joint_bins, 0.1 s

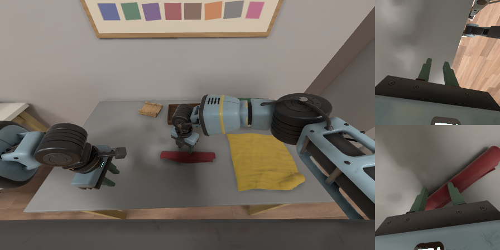R joints 109 6 -107 80 -92 73 -75, 494 11 28, -1 -1 -100, -51 -86 2, 50. L joints 103 67 -90 140 79 -84 -17, 330 253 111, 0 -5 -100, -100 0 0, 30. Torso joints 423. Base. Head 0 49. Camera 184 0 548, 66 0 -75, 0 -100 0

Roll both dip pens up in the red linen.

130 128 130 128 130 131 139 116 128 128 128 128 128 128 128 69 128 128 128 128 128 128
